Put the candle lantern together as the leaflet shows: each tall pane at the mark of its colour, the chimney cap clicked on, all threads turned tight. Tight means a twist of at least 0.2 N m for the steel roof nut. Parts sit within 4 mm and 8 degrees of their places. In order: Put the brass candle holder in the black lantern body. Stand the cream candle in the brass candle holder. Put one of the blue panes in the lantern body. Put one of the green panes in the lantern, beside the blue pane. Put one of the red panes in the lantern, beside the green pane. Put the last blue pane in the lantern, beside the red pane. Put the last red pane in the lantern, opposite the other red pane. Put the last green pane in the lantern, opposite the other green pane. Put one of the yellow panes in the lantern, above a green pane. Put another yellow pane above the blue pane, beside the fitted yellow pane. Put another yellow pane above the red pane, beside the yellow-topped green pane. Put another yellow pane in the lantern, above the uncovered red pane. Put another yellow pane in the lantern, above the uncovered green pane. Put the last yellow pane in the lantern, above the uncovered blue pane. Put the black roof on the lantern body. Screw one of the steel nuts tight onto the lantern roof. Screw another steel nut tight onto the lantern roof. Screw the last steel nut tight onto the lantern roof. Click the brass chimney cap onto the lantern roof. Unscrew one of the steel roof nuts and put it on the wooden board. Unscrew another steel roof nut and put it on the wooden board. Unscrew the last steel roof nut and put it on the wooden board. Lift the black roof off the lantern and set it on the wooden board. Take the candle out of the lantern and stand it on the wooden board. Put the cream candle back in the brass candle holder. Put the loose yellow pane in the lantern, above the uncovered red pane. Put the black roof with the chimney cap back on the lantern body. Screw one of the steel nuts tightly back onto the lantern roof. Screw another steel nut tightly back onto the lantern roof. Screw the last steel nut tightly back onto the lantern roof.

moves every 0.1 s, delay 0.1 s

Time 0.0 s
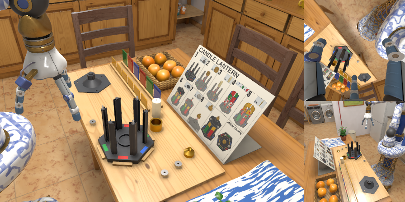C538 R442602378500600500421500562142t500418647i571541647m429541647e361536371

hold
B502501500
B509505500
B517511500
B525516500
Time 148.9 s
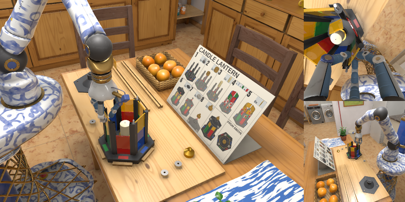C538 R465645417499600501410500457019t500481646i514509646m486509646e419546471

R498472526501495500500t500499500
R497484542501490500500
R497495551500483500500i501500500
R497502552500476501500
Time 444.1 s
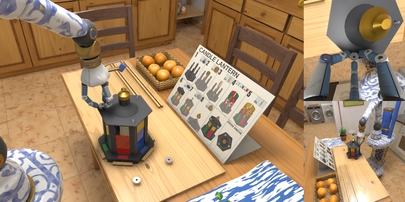C538 R460639425512599500478503403027t500479647i519511647m481511646e416536365

R500504500t500512495i485492493m514492493
Rt500502499i498499499m502499499
R500500500500496500500t500507497i490494495m509495496
R500500500497477500500t500514493i481489489m517490490
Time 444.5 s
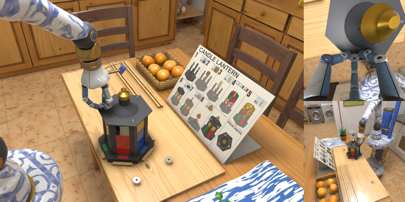C538 R460641425512599500479503402021t500482646i517510646m484509645e418537365

R500500500495457500500t500519490i475486484m523487485
R500500500494448501500t500518491i477486485m523488486
R499500500494447501500
R499500500494447500500i478488486
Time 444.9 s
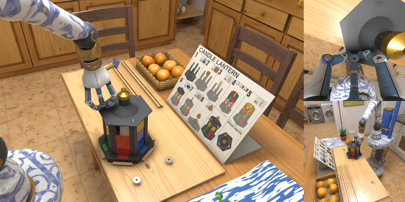C538 R460641425512599500541495409019t500484645i515508645m484509645e418537365

R500500499494446500500t500516492m522488486
R500500499494446500500t500515493i479489487m522488487
R500500499494446500500t500514493i479490488m521488488
R500500499494447500500i480490488m521488488
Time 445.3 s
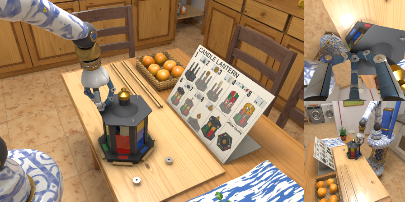C538 R460641426512599501594489469018t500484645i515508645m484509646e419537365

R501500499493447500500t500513494i481490489m521489488
R501500499493446500500t500512494i482490489m520490488
R501500499494446500500i483490490
R502500500494447500500t500511495i484491491m520491489
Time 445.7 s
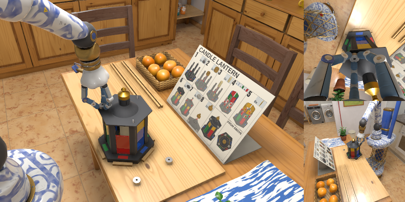C538 R460641425512599500586489549019t500484645i514509645m483509646e419537364

R502500500494447500500m520490488
R502500500494446500500
R502500500494446500500
R501500501494446500500i485493492m520491488
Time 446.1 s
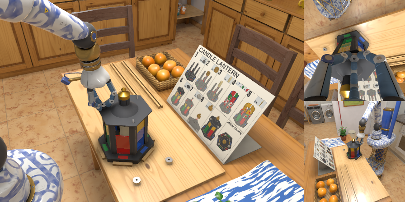C538 R460641425512599501522497597019t500483645i514508645m483509646e420537363

R501500501494447500500
R501500501494446499500i486493493
R501500501494446499500m520492489
R501500502494446500500
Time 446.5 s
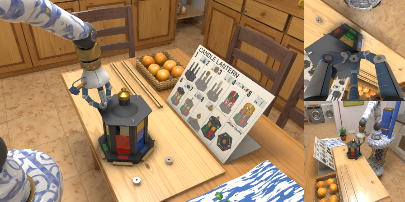C538 R460641425512599500444506582019t500483646i514508645m483508646e421537363

R501500502494446500500
R501500502495446500500i486495494m519493490
R500500502495447500500
R500500502494446500500
